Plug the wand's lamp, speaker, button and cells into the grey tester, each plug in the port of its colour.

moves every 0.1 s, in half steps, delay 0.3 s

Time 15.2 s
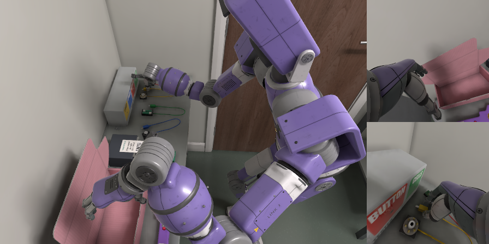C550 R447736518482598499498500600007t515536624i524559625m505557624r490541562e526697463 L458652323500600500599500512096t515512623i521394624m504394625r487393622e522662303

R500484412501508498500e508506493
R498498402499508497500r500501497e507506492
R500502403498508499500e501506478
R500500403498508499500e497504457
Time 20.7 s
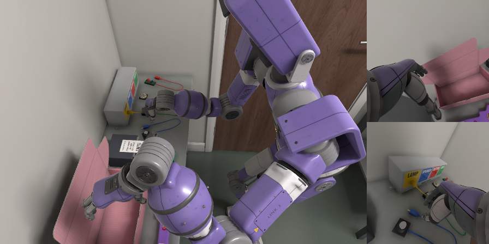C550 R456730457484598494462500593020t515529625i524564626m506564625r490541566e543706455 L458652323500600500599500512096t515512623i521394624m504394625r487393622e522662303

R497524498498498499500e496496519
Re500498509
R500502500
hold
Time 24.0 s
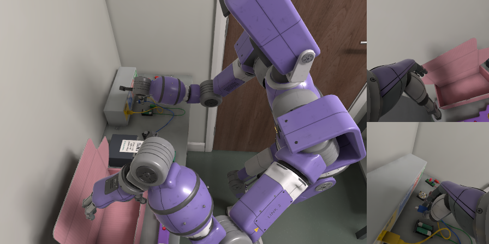C550 R446728485484599502514500599006t514535624i525557626m507556625r490542556e524696462 L458652323500600500599500512096t515512623i521394624m504394625r487393622e522662303

R472498500
R481500501
R486498501
R487500499
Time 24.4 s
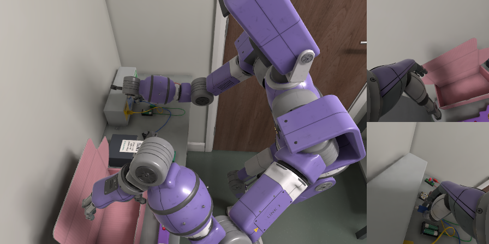C550 R439727485489599503525500597006t514535624i525557626m507556625r490542556e513689459 L458652323500600500599500512096t515512623i521394624m504394625r487393622e522662303

R485498498
R483496497
R483498497
R481498496
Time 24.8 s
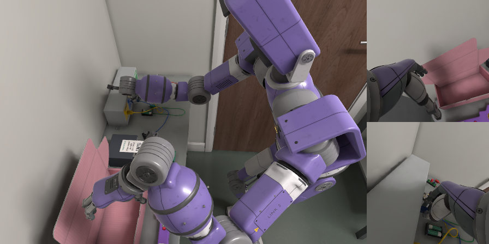C550 R436727485490599503525500597006t513536624i525558626m507557625r490542556e511687458 L458652323500600500599500512096t515512623i521394624m504394625r487393622e522662303

R481496496
R482496495
R486496497
R492498498
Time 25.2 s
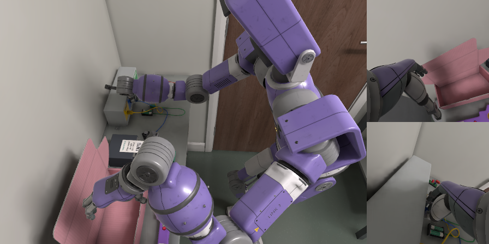C550 R435727485491600503526499597006t512536624i525558626m506557625r490542556e508685457 L458651323500600500599500512096t515512623i521394624m504394625r487393622e522662303

R497498501
R497500501
hold
hold
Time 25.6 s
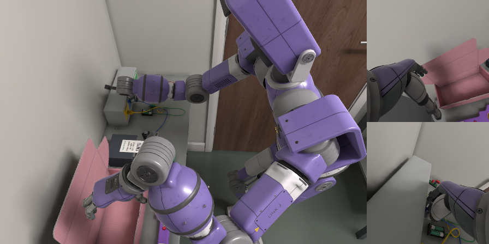C550 R435728485490599503525499597006t513536624i525558626m507557625r490542556e509686458 L458652323500600500599500512096t515512623i521394624m504394625r487393622e522662303

R498498499r500501499
R500498500t504514496i498492497m499494497r500500502
R502496501t503502499i499500498m499501499r500499505
R506492501t502495500i500505499m500506500r501496508
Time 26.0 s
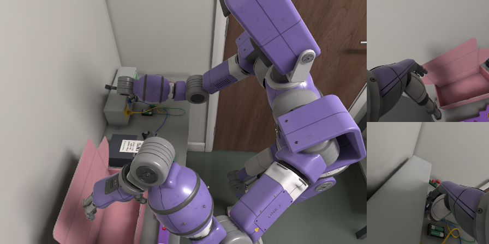C550 R435728485489599503525500597006t513536624i525558626m507557625r490543556e510686458 L458652323500600500599500512096t515512623i521394624m504394625r487393622e522662303

R516480504t502494500i500506499m500507500r500498507
R526472515500502500500t501494500i499505500r500499505
R533480542504504500500
R541490569507504500500t500499500i499500500e532516548
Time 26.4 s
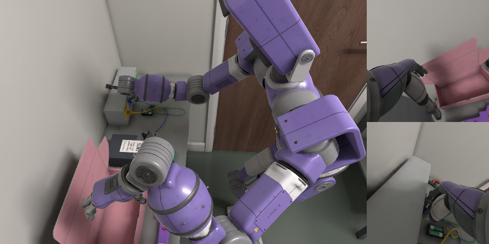C550 R438725486489599503525500597017t515531624i525563625m506563625r490540564e511687459 L458652323500600500599500512096t515512623i521394624m504394625r487393622e522662303

R543498582507504500500r500500501
R539500580507504500500
R538500579509506500500
R538500582509506500500
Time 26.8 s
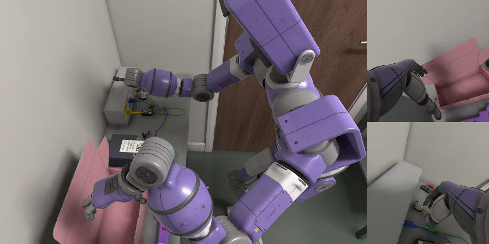C550 R445723499489599507528496596020t515529624i524564625m506564625r490540566e518691467 L458652323500600500599500512096t515512623i521394624m504394625r487393622e522662303

R538502582507504500500
R541506586509504500500
R540514578509506500500
R540520576509506500500
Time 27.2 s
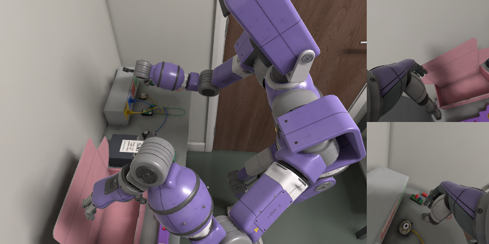C550 R455723519489598514532490594020t515529624i524564625m506565625r490540566e525692476 L458652323500600500599500512096t515512623i521394624m504394625r487393622e522662303

R532522560507504500500
R525518544507504500500e521498524
R514510524e513498514
hold
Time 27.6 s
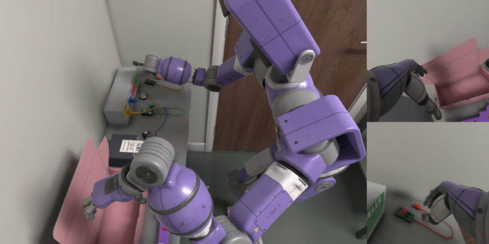C550 R462727534490597520535484592020t515529624i524564625m506565625r490540566e532693483 L458652323500600500599500512096t515512623i521394624m504394625r487393622e522662303

R500500500
hold
R499502502
R491518508
R484534516
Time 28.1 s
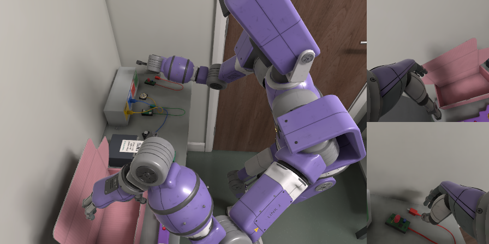C550 R464728536490597522536483592020t515529624i524564625m506565625r490540566e533692484 L458652323500600500599500512096t515512623i521394624m504394625r487393622e522662303

R483548518
R485550514
R492538507
R496522502
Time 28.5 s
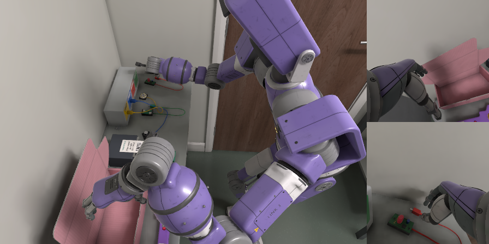C550 R461734539490597522536483592020t515529624i524564625m506565625r490540566e530691484 L458652323500600500599500512096t515512623i521394624m504394625r487393622e522662303

hold
hold
hold
R500504500
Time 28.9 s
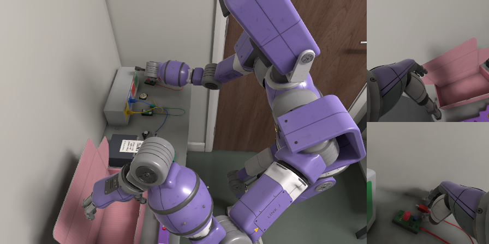C550 R460739540490597522536483592019t515530624i524564625m506565625r490540566e528690483 L458652323500600500599500512096t515512623i521394624m504394625r487393622e522662303

R500506500t500500501
hold
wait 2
Rt501498500
hold
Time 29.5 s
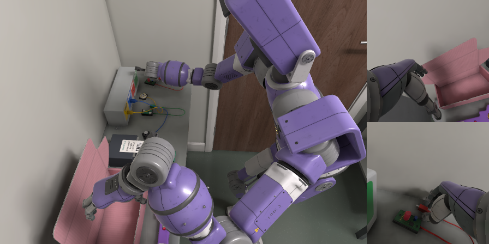C550 R459739539489597522536483592018t514531624i524564625m506565625r490540566e528690483 L458652323500600500599500512096t515512623i521394624m504394625r487393622e522662303

R502506504492500502500
R501504505485498505500t501497501
hold
R502502501
hold
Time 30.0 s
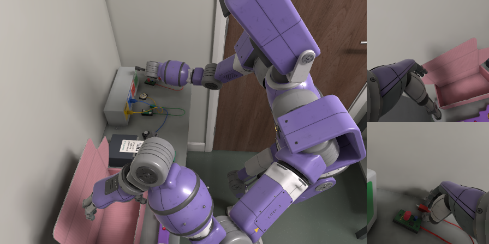C550 R460740540487598516536489593019t515530624i524564625m506565625r490540566e528690483 L458652323500600500599500512096t515512623i521394624m504394625r487393622e522662303

R500502500
Rt500502500i500499500m500498500
Rt500505500i500496500m500496500
Rm500496500
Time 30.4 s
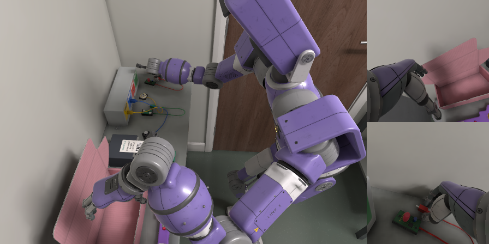C550 R460740540487598515535490593019t515530625i524564625m506565625r490540566e529690484 L458652323500600500599500512096t515512623i521394624m504394625r487393622e522662303

Rt500506500i500496500m500495500
Rt500505500i500496500m500495500
Rt500500499i500501500m500495500
Rt500500499m500498500
Rt501510497i499496499m500498499r500500499
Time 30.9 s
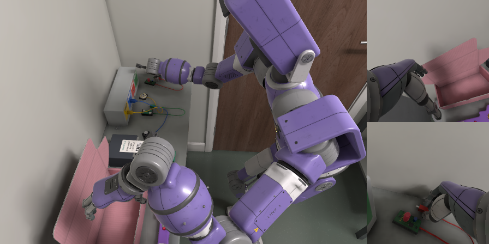C550 R460740540487598515535490593010t515534625i524560625m506559625r490540566e529690484 L458652323500600500599500512096t515512623i521394624m504394625r487393622e522662303

Rt501517495i499492498m499495497r500500497
Rt501514497i499494499m500496498
R500498500t501514496i499493498m500495497r500500497
R500486500t501515495i499492497m500494497r500500497
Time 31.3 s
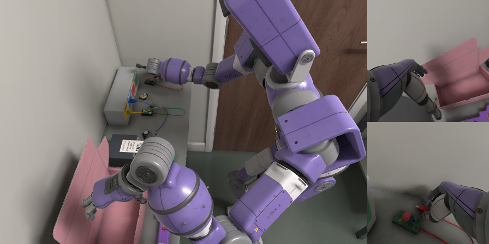C550 R460740540487598515535490593008t515536624i524560626m506558625r490540565e529690484 L458652323500600500599500512096t515512623i521394624m504394625r487393622e522662303

R499468497498500499500t501516495m499493497
R495448481497496501500t501516494i498491497r500500497
R490440462495490501500r500501497
R482458439496488500500t502517493i498491497m500492496
